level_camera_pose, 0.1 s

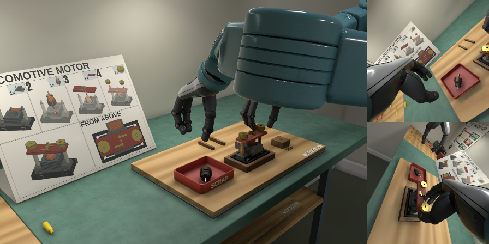R 215 356 912, 1 100 0, -97 1 -25, 33, tips 15 23 124, 24 71 125, 6 70 125. L 29 301 724, 0 100 0, 69 0 -73, 42, tips 15 -18 124, 24 -75 125, 7 -75 125. Base. Camera 472, 0 36 93, 100 -1 0
R554589478501600500403501475033t500500500i500500500m500500500 L507575431500600500569500427042t500500500i500500500m500500500 B500500500

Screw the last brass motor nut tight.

R553589478500600500414500448033t500501500m500499500 Lt500499500
